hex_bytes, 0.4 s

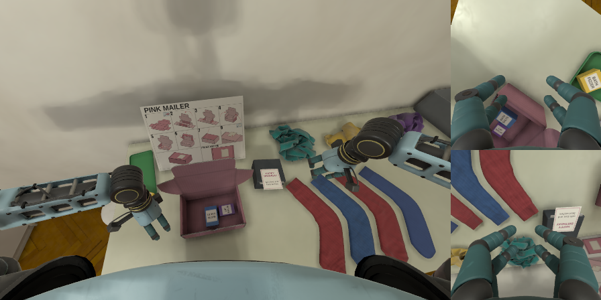R 319 479 255, 0 98 17, -100 0 1, 28, tips 19 -22 131, 19 22 131, -19 22 131, -19 -22 131. L -225 564 109, 0 98 -19, -69 14 71, 63, tips 19 39 131, 19 -40 131, -19 -40 131, -19 39 131. Base. Head 0 54. Camera 1465, 0 81 58, 100 0 0

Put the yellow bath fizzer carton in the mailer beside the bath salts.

80380A7FB800800800BF980080080080080080080080080080080080092EB3482B6CA66C5406FF800800800800800800800800800800800800800800800800800
